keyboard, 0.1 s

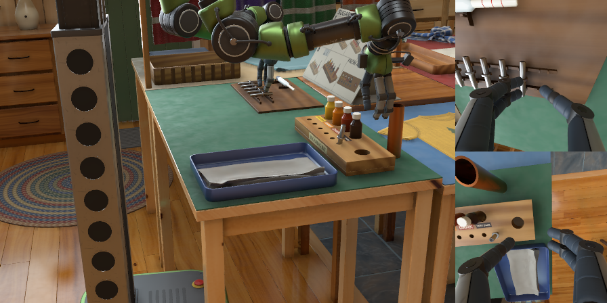R 336 421 1346, 0 100 0, 23 0 -97, 53, tips 0 -35 145, 12 34 147, -12 34 146. L 114 524 1978, -13 98 16, 17 19 -97, 26, tips 0 22 145, 12 -21 146, -12 -21 147. Base. Camera 1389, -1 36 93, 100 3 0

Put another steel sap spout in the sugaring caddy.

L> a1 f7 w2
